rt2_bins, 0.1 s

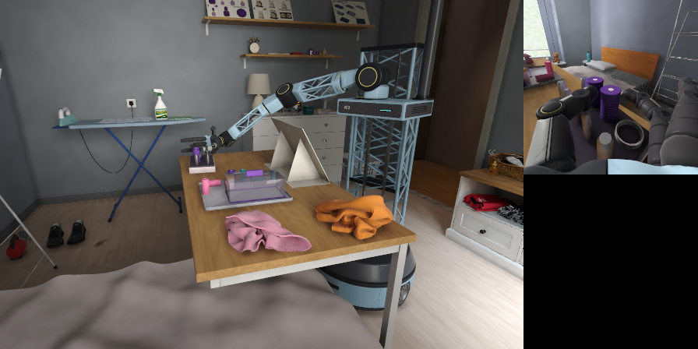R 716 -636 861, 93 36 -2, 36 -93 1, 45, tips 0 -35 176, 30 115 165, 0 33 178, -30 115 165. Base. Camera 1487 837 1223, -61 -73 -30, -77 64 0

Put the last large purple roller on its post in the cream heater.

0 128 128 129 128 128 128 180 128 128 128 128 128 128 128 128 128 128 128 128 128 128 128
